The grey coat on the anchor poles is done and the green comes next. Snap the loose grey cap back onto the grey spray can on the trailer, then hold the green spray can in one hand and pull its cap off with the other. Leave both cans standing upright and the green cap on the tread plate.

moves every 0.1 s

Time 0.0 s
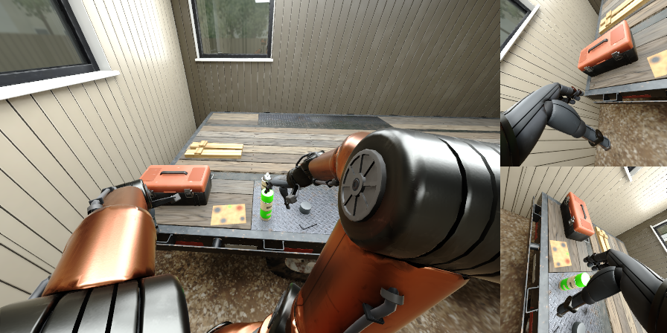C536 R524609355499600500434499575080t513490603i518589604m503590605r489590602e533522274 L423609332500600500566500425081t513510603i518411604m503411605r489410602e478535252

hold
R500501500 L500501500
R500505500e500505500 L500505500e500505500
R500510500e500511499 L500510500e500511500
R500514499e499516499 L500515500e500516499
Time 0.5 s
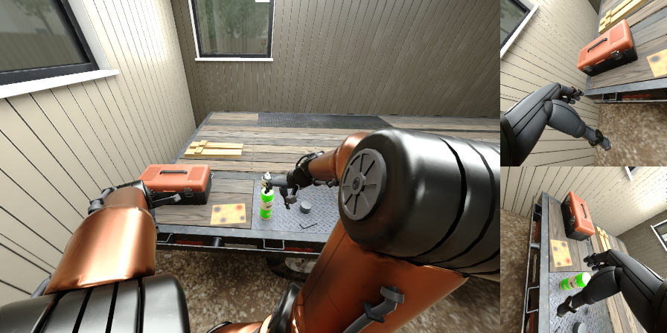C536 R524609355499600500434499575080t513490603i518589604m503590605r489590602e533522274 L423609332500600500566500425081t513510603i518411604m503411605r489410602e478535252

R500518499e499519499 L500518500e500519500
R500523500e501521501 L500522499e500521500
R500527500e503522503 L500526499e500522502
R500524500e502521502 L500524500e500521501
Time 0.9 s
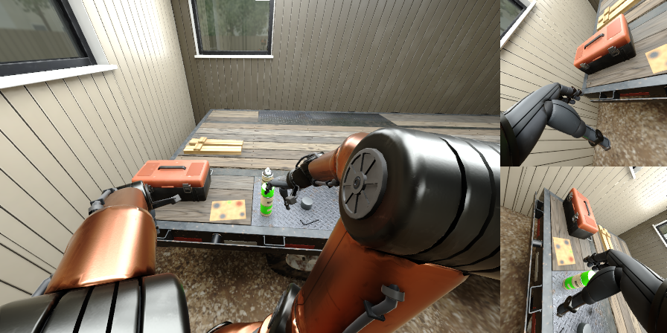C536 R524610355500600500434500575080t513490603i518589604m503590605r489590602e534522275 L423610332500600500566500425081t513510603i518411604m503411605r489410602e478535253

R500520500e500520500 L500521500e500520500
R500519500e500520500 L500519500e500520500
R500520500e500520500 L500520500e500520500
R500519500e499520500 L500519500e500520500
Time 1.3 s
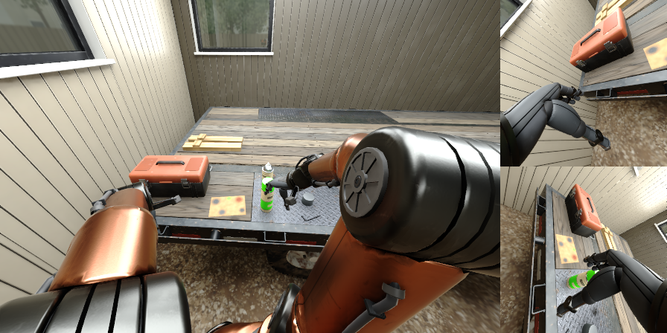C536 R524610355499600500434499575080t513490603i518589604m503590605r489590602e534522275 L423610332500600500566500425081t513510603i518411604m503411605r489410602e478536253

R500520500e500520500 L500520500e500520500
R500519499e500520499 L500519499e500520499
R500520499e500520500 L500520499e500520500
R500519500e500520500 L500519500e500520500
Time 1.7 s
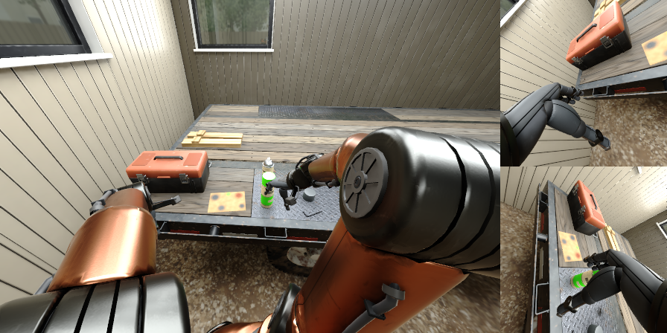C536 R524610355499600500434499575080t513490603i518589604m503590605r489590602e534522275 L423610332500600500566500425081t513510603i518411604m503411605r489410602e478536253

R500520500e500520500 L500520500e500520500
R500519500e499520499 L500519500e500520499
R500519500e499520499 L500519500e500520499
R500520500e500521500 L500521500e500521500
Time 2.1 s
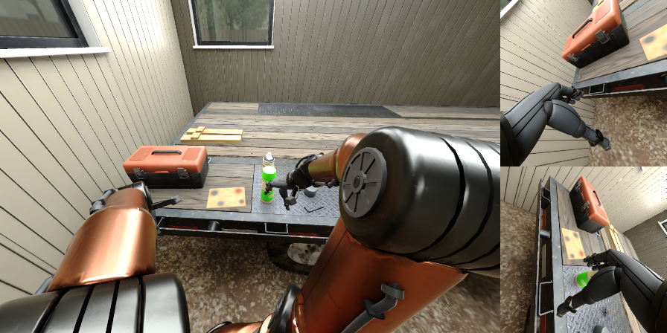C536 R524610355499600500434499575080t513490603i518589604m503590605r489590602e534522275 L423610332500600500566500425081t513510603i518411604m503411605r489410602e478536253

R500520500e500521500 L500520500e500521500
R500521500e500521500 L500521499e500521500
R500521499e500521500 L500521499e500521500
R500520499e500521499 L500520500e500521500
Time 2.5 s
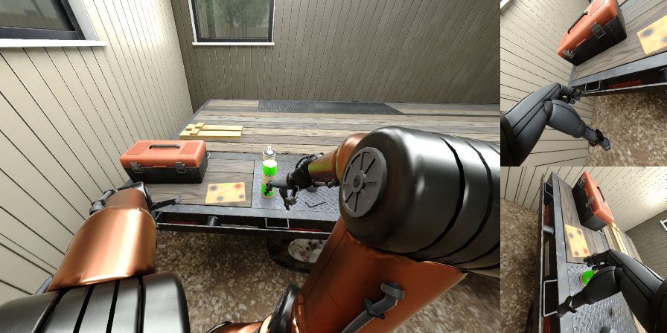C536 R524610355499600500434499575080t513490603i518589604m503590605r489590602e534524275 L423610332500600500566500425081t513510603i518411604m503411605r489410602e478537253

R500519500e500521499 L500519500e500521500
R500517500e498520498 L500516500e501520499
R500513500e497518497 L500512500e501517498
R500507500e498511498 L500508500e500511499
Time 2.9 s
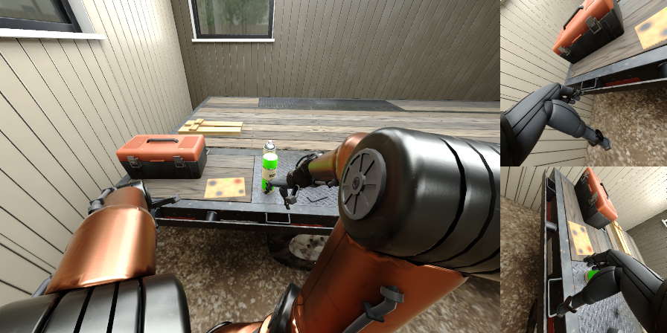C536 R524609355499600500434499575080t513490603i518589604m503590605r489590602e533522274 L423609332500600500566500425081t513510603i518411604m503411605r489410602e478535252

hold
hold
hold
hold
hold
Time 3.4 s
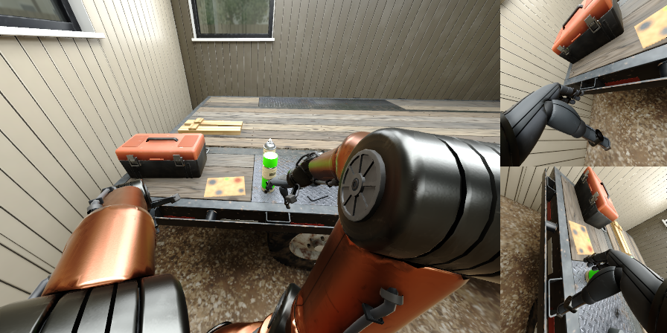C536 R524608355499600500434499575080t513490603i518589604m503590605r489590602e533522274 L423609332500600500566500425081t513510603i518411604m503411605r489410602e478535252

R512500506500503504500
R525500514499507508500
R534500520498509511500
R539499523498510512500
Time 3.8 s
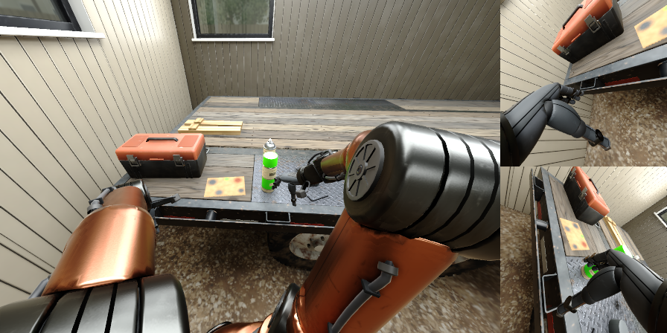C536 R533608360489599499441494581080t513490603i518589604m503590605r489590602e538524280 L423609332500600500566500425081t513510603i518411604m503411605r489410602e478535252

R542499524498512513500
R542499524498512513500
R542499524499512513500
R542500524499512513500
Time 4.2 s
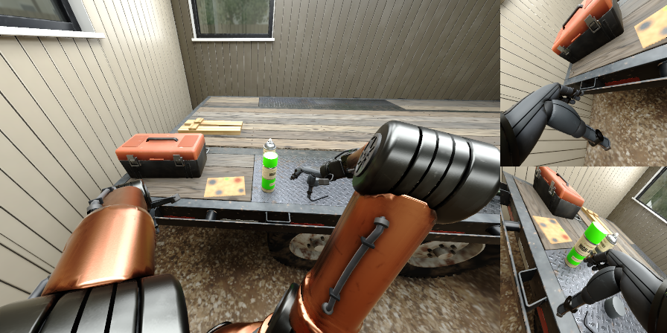C536 R551608371470595500458486590080t513490603i518589604m503590605r489590602e548529292 L423609332500600500566500425081t513510603i518411604m503411605r489410602e478535252

R543500524498512513500
R542499524498512513500
R542499524499512513500
R542500524499512513500
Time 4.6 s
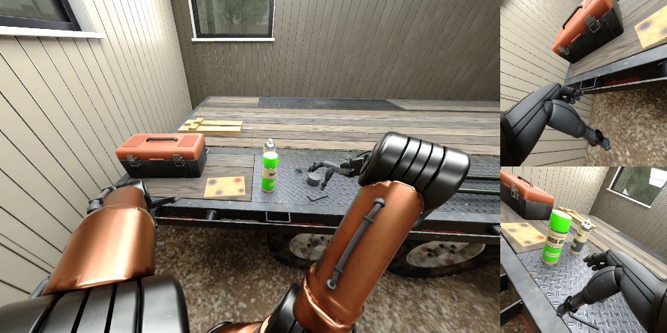C536 R569607382452587505478483596080t513490603i518589604m503590605r489590602e559538303 L423609332500600500566500425081t513510603i518411604m503411605r489410602e478535252

R542500524499512513500
R542500523499512514500e528530516
R541500523499512514500
R541500523498512513500
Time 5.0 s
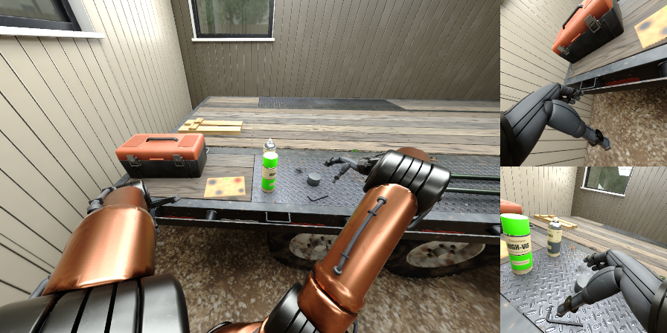C536 R587607392436576513499483598080t513490603i518589604m503590605r489590602e571551311 L423609332500600500566500425081t513510603i518411604m503411605r489410602e478535252

R538500522498512513500
R534502520499512513500
R527505518499512513500
R519510516499512513500
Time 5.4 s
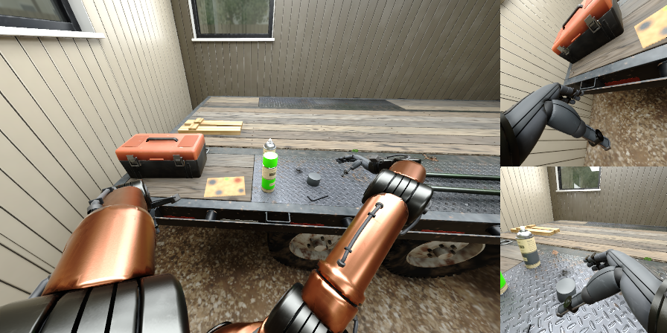C536 R601608401425562523519488597080t513490603i518589604m503590605r489590602e579567316 L423609332500600500566500425081t513510603i518411604m503411605r489410602e478535252

R507520518499512513500
R498528519499512512500
R489531516498510511500
R484529510499509510500
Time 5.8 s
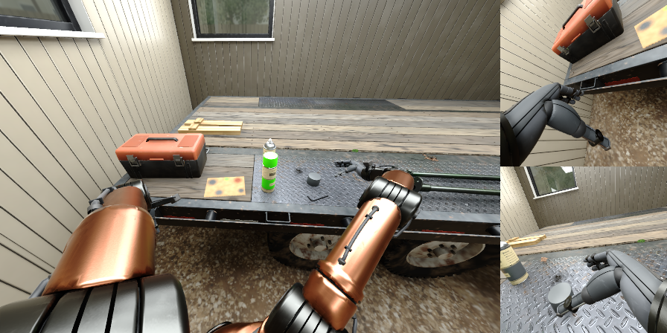C536 R601618409420548534537495593080t513490603i518589604m503590605r489590602e580574319 L423609332500600500566500425081t513510603i518411604m503411605r489410602e478535252

R483525507499507508500e500500499
R487519505499506506500
R493511502
R497502501500501501500
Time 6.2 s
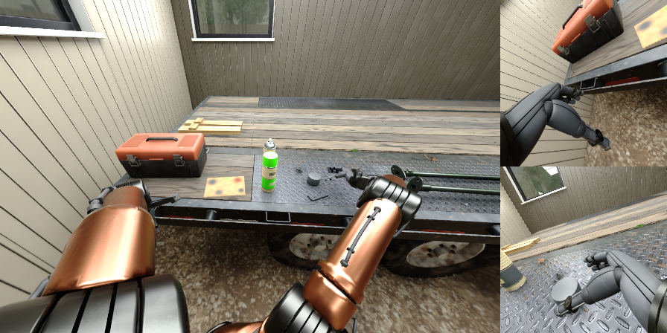C536 R596626412419541541545500589080t513490603i518589604m503590605r489590602e580573319 L423608332500600500566500425081t513510603i518411604m503411605r489410602e478535252

hold
hold
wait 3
R501499499
hold
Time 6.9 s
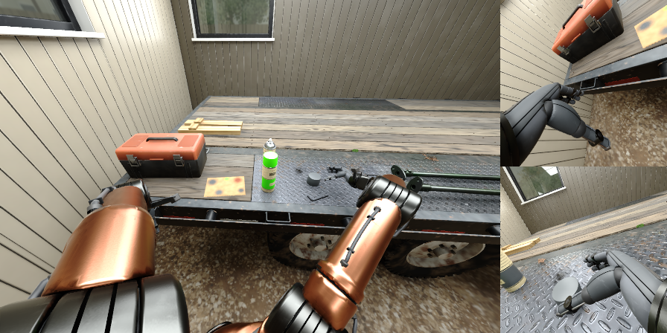C536 R596626412419541541545500589080t513490603i518589604m503590605r489590602e580573319 L423608332500600500566500425081t513510603i518411604m503411605r489410602e478535252

R500499500
hold
hold
R490511505t500505501i500495501m500495500r500495500
R480522511
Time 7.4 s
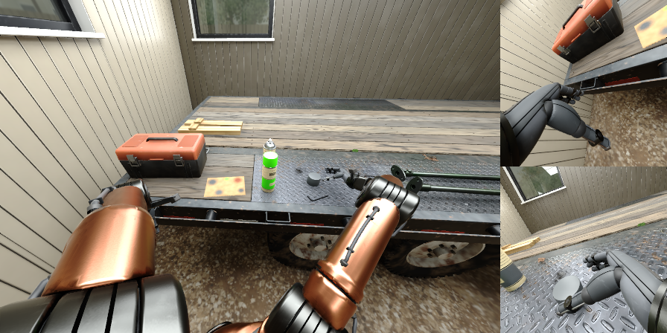C536 R593629414418541541545500589080t513492604i518586605m503587605r490587602e580574320 L423608332500600500566500425081t513510603i518411604m503411605r489410602e478535252

R478524513t500505501i500494501m500495500r500495500 L500500500
R481520511t500506500i500495500m500495500r500495500
R485516507t500505500i500495500m500495500r500495500
R488511506t500505500i500496500m500495500r500495500
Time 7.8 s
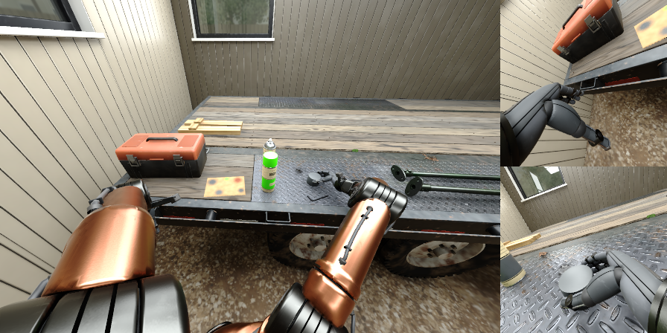C536 R585638418419541541545500589068t513499604i518579605m503581605r490581602e578578323 L423608332500600500566500425081t513510603i518411604m503411605r489410602e478535252

R494506503t500505500i500496500m500495500r500495500
Rt500505500i500496500m500495500r500495500
Rt500505500i500496500m500495500r500495500
Rt500501500i500501500m500495500r500495500
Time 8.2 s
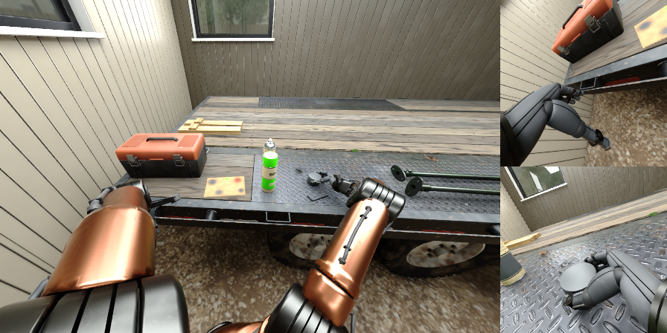C536 R584639419419541541545500589060t513503604i518576605m503576605r490575602e578579324 L423608332500600500566500425081t513510603i518411604m503411605r489410602e478535252

Rt500503500i500499500m500499500r500496500
Rt500509500i500496500r500499500
Rt500514500i500494500m500498500
Rr500499500
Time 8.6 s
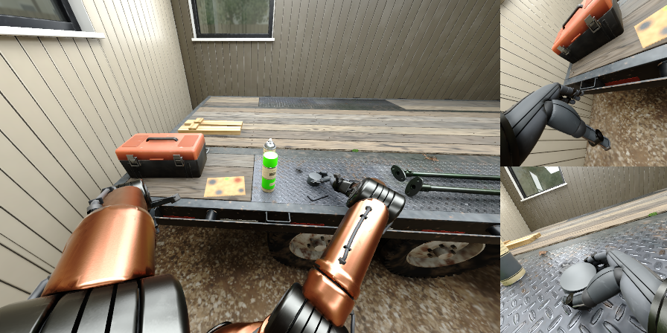C536 R584639419419541541545500589059t513504604i518575605m503576605r489575602e578579324 L423608332500600500566500425081t513510603i518411604m503411605r489410602e478535252

Rt500513500i500493500m500495500
hold
R499498501t499513500
R493488504
R487475506500499500500
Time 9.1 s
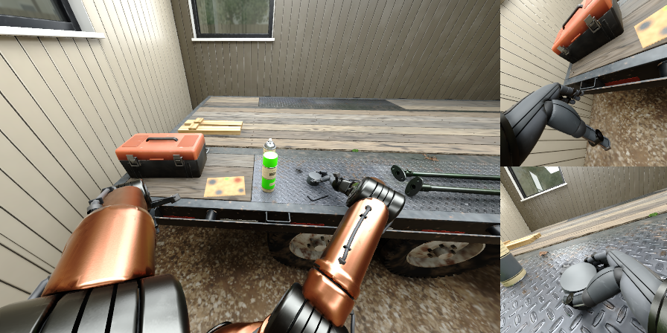C536 R583637419419541541545500589058t513504605i518574605m503576605r489575602e577577324 L423608332500600500566500425081t513510603i518411604m503411605r489410602e478535252

R481464509
R478458511
R475456512
R475455512
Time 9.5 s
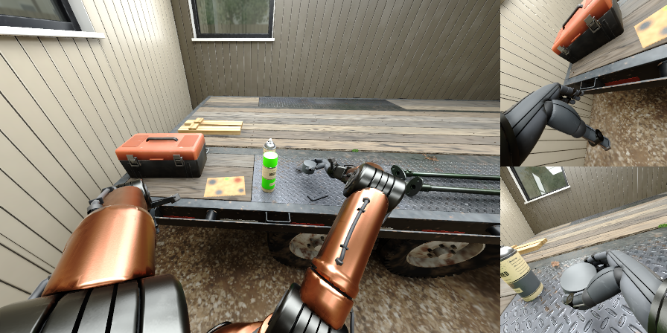C536 R574619424418541541545500590058t513504605i518574605m503576605r489575602e571566323 L423608332500600500566500425081t513510603i518411604m503411605r489410602e478535252

R476454512
R476454512
R473456514500499500500e486483497
R469459516
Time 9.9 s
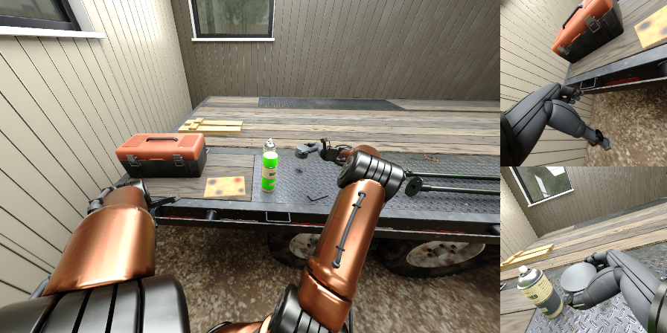C536 R563600430418541540544500590058t513504605i518574605m503576605r489575602e564556322 L423608332500600500566500425081t513510603i518411604m503411605r489410602e478535252

R465465518
R461472519
R458481521501500500500
R456488522
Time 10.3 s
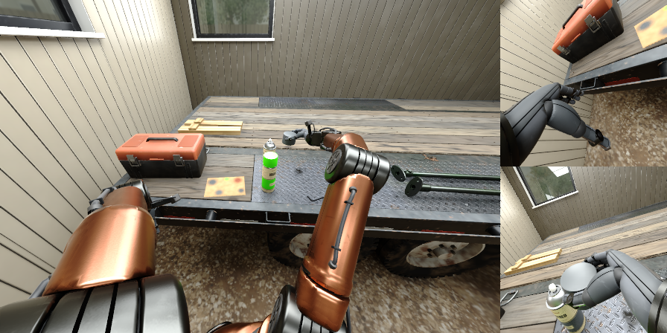C536 R546588438418541540543500590058t513504605i518574605m503576605r489575602e556554325 L423609332500600500566500425081t513510603i518411604m503411605r489410602e478535252

R460495520
R465498517
R471500514
R478500511
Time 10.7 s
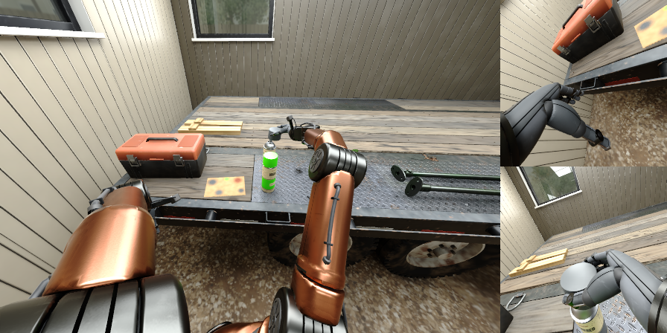C536 R532586445418540540543500590058t513504605i518574605m503576605r489575602e549556330 L423609332500600500566500425081t513510603i518411604m503411605r489410602e478535252

R488501506
hold
hold
hold
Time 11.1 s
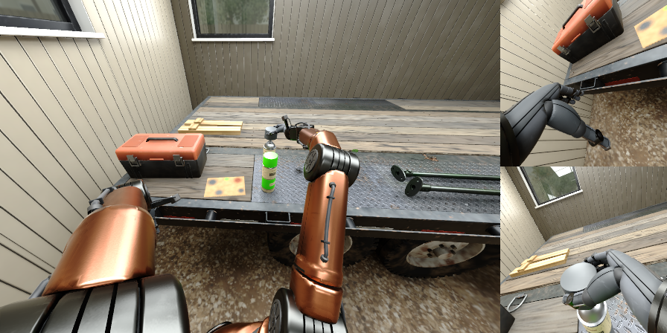C536 R527587448418540540543500590058t513504605i518574605m503576605r489575602e547557331 L423609332500600500566500425081t513510603i518411604m503411605r489410602e478535252

R500501500t501517499i499492500m500495499r500497500
R500510500t502528496i499485499m500491499r501496500
R499520499t503538492i499479498m501488498r501494500
R499526499
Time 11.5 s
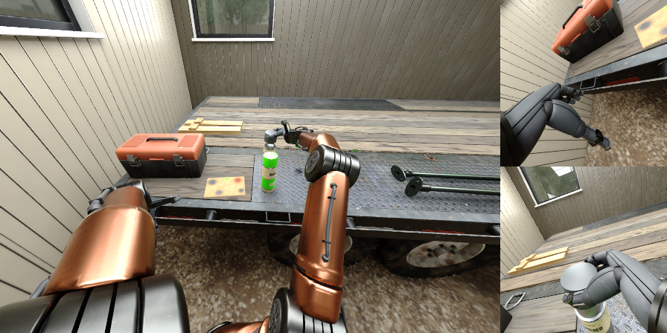C536 R527591448418541540544500590056t514505605i517574605m503575605r490574602e548558332 L423609332500600500566500425081t513510603i518411604m503411605r489410602e478535252

R499526500500499500500t501538491i500478498m501487498
R500523500
R500519500
R500515499
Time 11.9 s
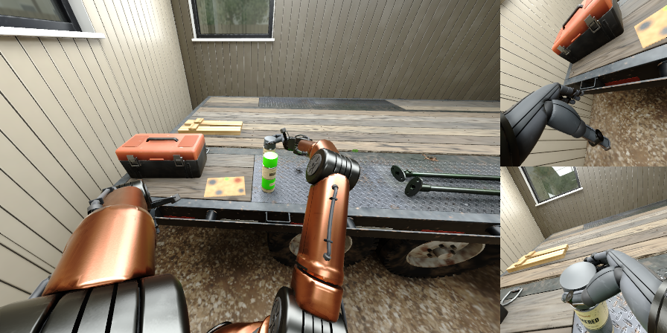C536 R527600448417540540543499590056t516506605i519574605m504575605r490574602e550562334 L423609332500600500566500425081t513510603i518411604m503411605r489410602e478535253

R500517500
R500517500
R500517501t499537491r499495500
hold
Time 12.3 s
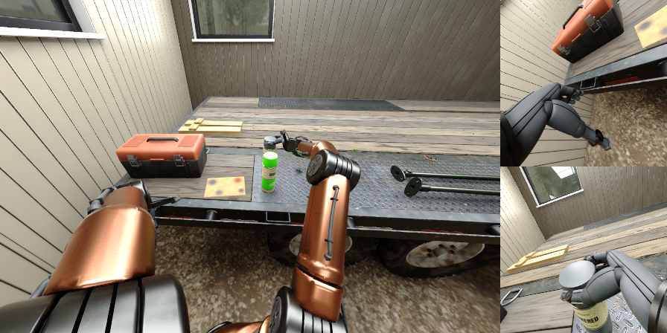C536 R527601448417540540543497590056t518506605i520574605m505575605r491574602e551563335 L423609332500600500566500425081t513510603i518411604m503411605r489410602e478535253

hold
R500511501t498529495i498484499m499490499r499496500 L511502510503500496500
R500505501t499510500i499494500m499497500r500499500 L523503518507500492500
R500502501t500499500i500501500m500501500r500501500 L530504523509500490500
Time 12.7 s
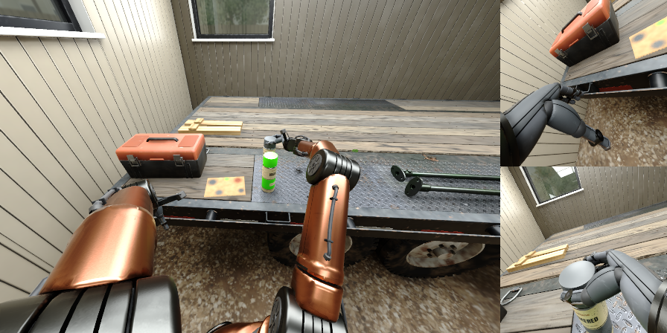C536 R527601448417540540542498591057t518505605i521574605m506576605r490574602e550563334 L428609336506600505566500425081t513510603i518411604m503411605r489410602e477535252

R500499500t500497500i500503500m500503500r500503500 L534504525511500488500
Rt500496500i500505500m500505500r500505500 L536504527512500486500
R500497499t498485498i499515498m499514500r500512500 L537505526512500486500
R505489498t496483497i498512499m499511501 L538506526512500486500
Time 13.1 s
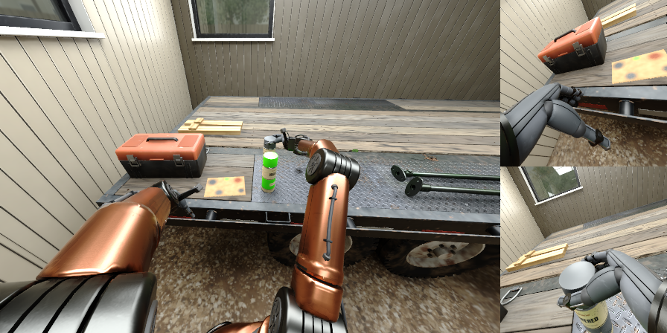C536 R527600447417541539543500590079t517494604i520586605m505586605r490584602e550562333 L446612349527593524566500425081t513510603i518411604m503411605r489410602e473535253

R510481495t496490498m498507500r499507500 L538505526512500486500
R513474491t497498500i498501500r499504500 L537505526513500486500
R514472487 L537506526513500487500
R512474479499500499500t499502501 L537506527512500487500
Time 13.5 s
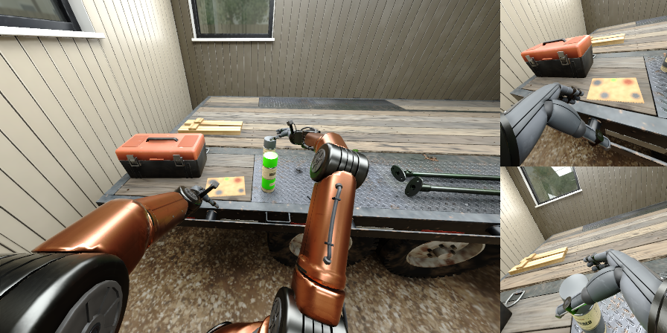C536 R533589443418541539543500590080t513488603i518590604m503590605r490590602e550556329 L464614361545580540566500425081t513510603i518411604m503411605r489410602e462536258

R511481470498500497500 L538506527512500486500
R506489463497500496500 L538505527513500486500
R502496460496500495500 L537504527513500486500
R501500460496500495500 L538505527513500486500
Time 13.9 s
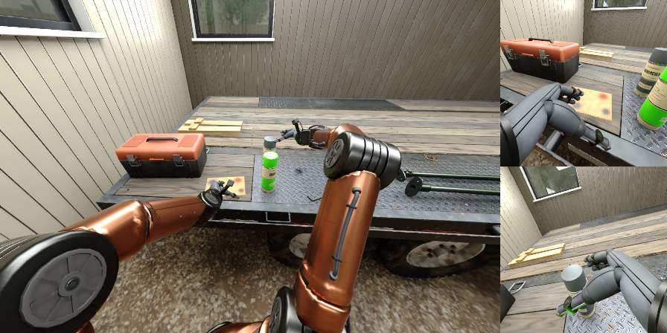C536 R535585427421548538544501590080t513490603i518590604m503590605r489590602e550543316 L481616374559561553567500426081t513510603i518411604m503411605r489410602e448546268

R502501460497499495500 L538506527513500486500
R502500462497499495500 L538507527512500486500
R501500464497500495500 L537507527512500486500
R500500468497500496500 L534507524511500488500
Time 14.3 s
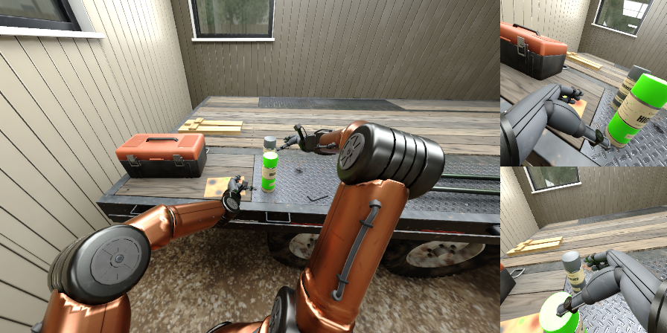C536 R536586412424554536544502590080t513490603i518590604m503590605r489590602e549533303 L495618385568540561567500426081t513510603i518411604m503411605r489410602e446563281

R500500473498499497500 L530507521510500489500
R501500477498499497500 L526506517508500491500
R501501482 L520504514506500493500
R500500490499500499500 L511502507504500496500
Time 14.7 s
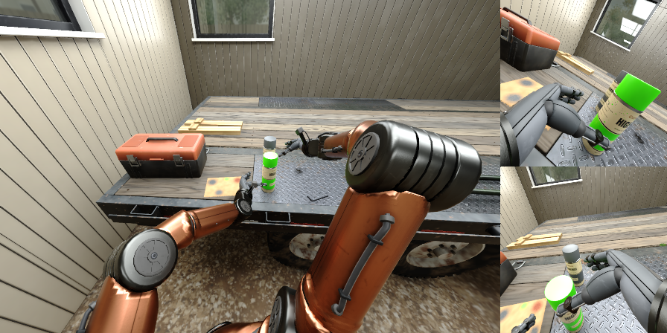C536 R536586401426558534544502590080t513490603i518590604m503590605r489590602e547529295 L507619393572522565567499426081t513510603i518411604m503411605r489410602e451578288

L504501502
hold
R500500499
hold
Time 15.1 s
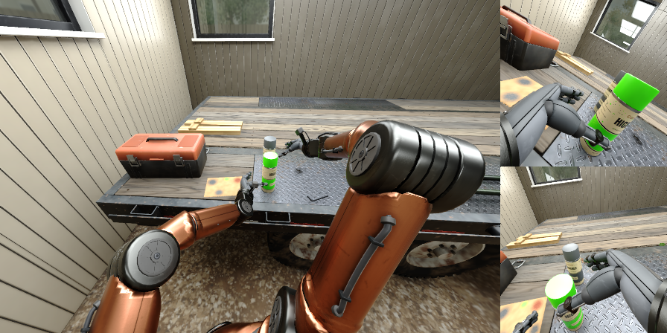C536 R536586401426558534544503590080t513490603i518590604m503590605r489590602e547529294 L508619393573521566567500426081t513510603i518411604m503411605r489410602e452579288

R498501501 L501501501t500496501i500505501m500505500r500505500
R489511505 L509504508
R479521509501499500500 L518508516m500505500r500505500
R476524510502499500500 L522509520t500494501i500502500m500501500r500502500
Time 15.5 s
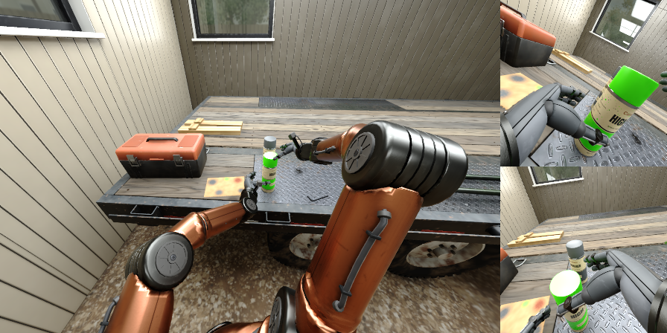C536 R532591403426558534543502590080t513490603i518590604m503590605r489590602e547530297 L512621397573521565567500426078t513507604i518416605m503415605r490415602e457583290

R478522509 L521508520t500499500i500501500m500501500
R483517507501500499500 L518505517
R488512505 L516504514i500499500
R493506502 L512503511
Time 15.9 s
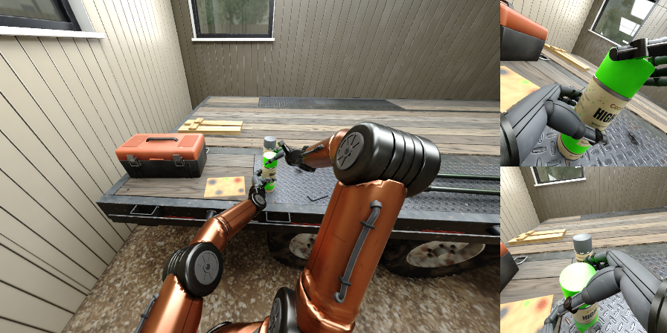C536 R523599407426558535543500590080t513490603i518590604m503590605r489590602e547533303 L521624405573521565567500426076t513505604i518416605m503416605r490416602e470594291

L509501508
R500499500 L505500504
hold
hold
hold
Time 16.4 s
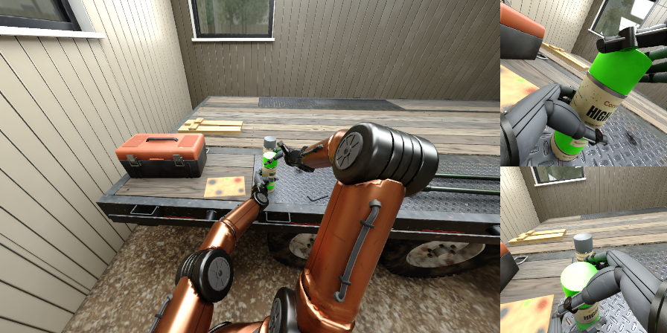C536 R523599407426558535543500590080t513490603i518590604m503590605r489590602e547533303 L523625407573521565567500426077t513505604i518416605m503416605r490416602e476599290

hold
Rt500504501i500495501m500494500r500495500 Lt500494500i500505500m500505500r500505500
hold
Rt500508501i500493501m500494500r500495500 Li500505500m500505500r500505500
Rt500507500i500494500m500494500r500495500 Lt500495500i500504500m500505500r500505500
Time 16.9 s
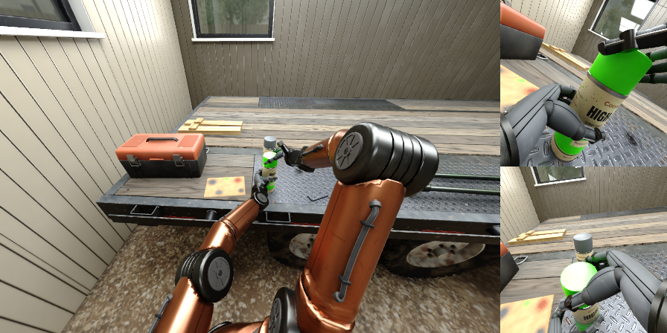C536 R523599407426558535543500590074t513496605i518582605m503583605r490584602e547533303 L523625407573521566567500426066t513499604i518421605m504421605r490421602e476599290

Ri500495500m500494500r500495500 Lt500495500i500505500m500505500r500505500
Rt499505500i500496500m500495500r500495500 Lt500495500i500499500m500499500r500505500
Rt499506500i500495500m500495500r500495500 Lt500488500i500505500m500503500r500502500
Rt500506500i500495500m500495500r500495500 Lt501476499i500512501m500506500r500503500
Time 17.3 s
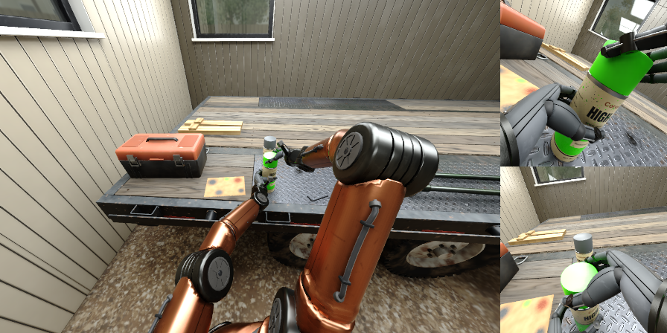C536 R523599407426558535543500590061t512503604i518576605m503577605r490578602e547533303 L523625407573521565567500426062t513497604i518423605m503422605r490423602e476599290

Rt500505500i500495500m500500501r500495500 Lt502466495i500519499m500511499r500505500
Rt500506500i500497500m500498500r500495500
Rt501519499i500491500m500494499 Lt501467494i499518499m500511499r500506500
Rt502531496i499484500m500490499r500496500
Rt502533495i499482499m500490499r500495500
R500497499t502533494i499481499m500488499 L500501500
R500494499i499481498 L500502500
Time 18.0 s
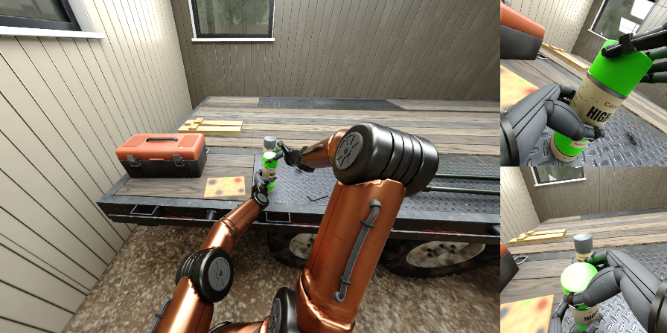C536 R523599407426558535543500590057t512506605i518574605m503577605r489575602e547533303 L523625407573521566567500426059t513496605i517425605m503424605r489423602e476599290

R500490500 L500503499
R500484500
R501479499 L500501499
R500478499 L500500500
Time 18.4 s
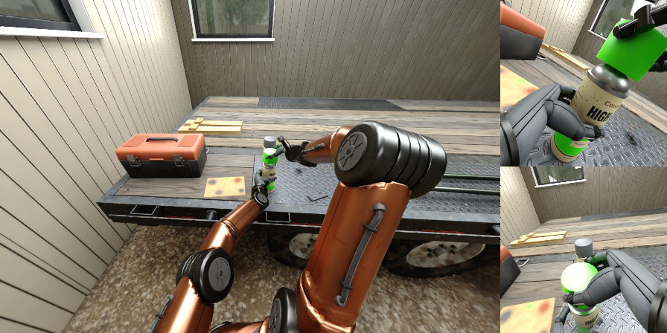C536 R523593407426558535543500590056t513506605i517574605m503576605r489574602e547532301 L523625407573521566567500426059t514496605i518425605m504423605r490423602e476600290

R500478500
R500480500 L500500499500500500500
R500488500t500532494
hold
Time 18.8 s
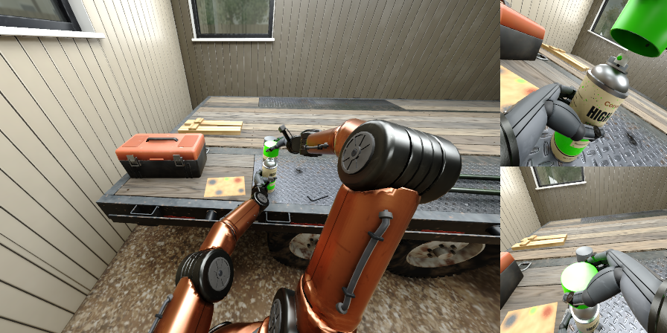C536 R523585407426558535543500590056t513506605i517574605m503576605r489574602e546530298 L523625407573521566567501426059t513496605i518425605m503424605r489423602e476599290

L500500500
hold
R502500500t499529495i500483499 Lt500475497i500513499m500508499r500504500
R514499500501500500500t498525496i500486499m501490499r501496500 Lt500491500i500504500m500503500r500502500
R528498500501501500500t498521498i500488500m501491500r501497500 L500499500t500501500i500499500m500499500r500499500
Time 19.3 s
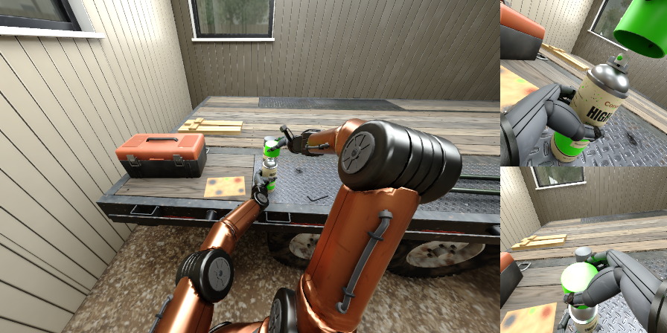C536 R526585407426558535543500590057t512506604i518574605m503576605r489574602e546530298 L523625407573521566567500426060t514497604i518425605m503423605r489423602e476599290

R539498500500502501500t499519498i500489500m501492500 Lt500503500i500497500m500497500r500497500
R545501500500503501500t500517499i500491500m501493500r501497500 Lt500504500i500495500m500495500r500495500
R546511499500503500500t500516499r500498500 Lt500515498i500488499m500487500r500490500
R542522499500503500500t500515499i499492500m500494499 L498499499t500512498m500490500r500489500
